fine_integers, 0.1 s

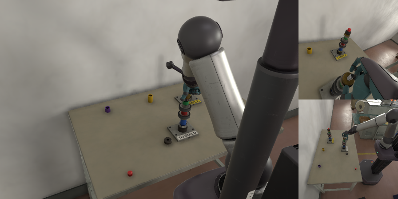R 566 -94 967, 16 13 -98, 60 -80 0, 26, tips 16 19 106, 16 75 108, 6 43 70, -10 41 61, -22 40 55. Camera -259 401 1605, 77 -29 -57, -35 -94 1
56619,-9446,96697,-28978,-9717,-3002,2569,1647,1851,10621,1648,7541,10751,634,4300,7048,-1001,4083,6111,-2169,3980,5498

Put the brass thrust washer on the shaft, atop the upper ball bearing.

56616,-9406,97183,-28978,-9718,-3001,2557,1659,1877,10613,1584,7530,10792,635,4335,7347,-1010,4083,6226,-2176,3993,5673
